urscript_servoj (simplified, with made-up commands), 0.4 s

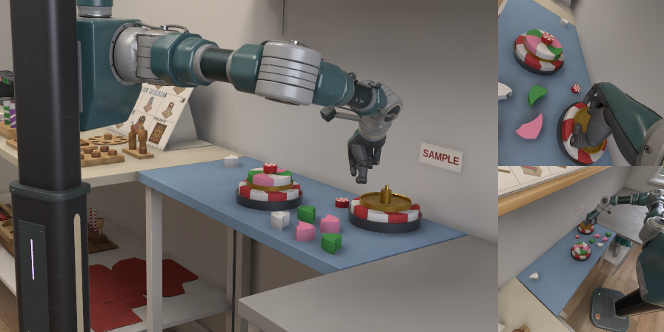R joints 86 110 -101 103 119 -49 -54, 349 -488 899, 2 1 -100, 85 52 2, 28, tips 16 17 107, 16 76 108, 7 44 74, -10 40 66, -22 39 60. Torso joints 671. Base. Camera -1097 -1002 1307, 85 46 -24, 48 -87 3
servoj([1.5065, 1.9281, -1.7615, 1.7913, 2.0737, -0.8505, -0.9482])
rq_move(182)
set_thumb([0.016, 0.017, 0.107])
set_index([0.016, 0.076, 0.108])
set_middle([0.007, 0.044, 0.074])
set_ring([-0.010, 0.040, 0.066])
set_little([-0.022, 0.039, 0.060])
set_torso([0.671])
set_base([0.000, 0.000, 0.0000])

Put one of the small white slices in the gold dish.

servoj([1.5042, 2.0132, -1.8104, 2.0244, 2.1125, -1.0184, -1.2431])
set_thumb([0.015, 0.017, 0.107])
set_ring([-0.010, 0.040, 0.065])
set_little([-0.021, 0.039, 0.059])
set_base([0.000, 0.000, -0.0002])
